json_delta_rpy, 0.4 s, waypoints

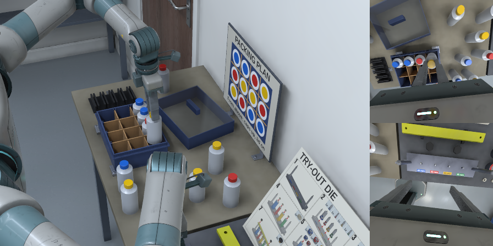R 417 -315 216, 0 0 -100, 0 -100 0, 128. L 528 225 180, 7 1 -100, 5 -100 0, 25. Base. Camera 210 -1056 1228, 24 73 -64, 95 -30 1

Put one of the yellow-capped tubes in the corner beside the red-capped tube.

{"right": {"position": {"x": -0.2, "y": 0.0, "z": 0.1}}, "left": {"position": {"x": -0.2, "y": -0.1, "z": -63.5}, "rotation": {"roll": -0.1, "pitch": -0.2, "yaw": 0.0}, "grip": 0.16}, "base": {"forward": 0.0, "left": 0.1, "turn_left": 0.0}}
